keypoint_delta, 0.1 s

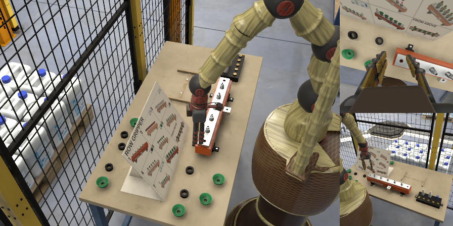R 88 1158 985, 0 100 1, -3 -1 100, 55. Base. Camera 2136, -2 72 69, 100 2 0

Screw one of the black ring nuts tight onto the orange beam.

R482520460526498504472500492
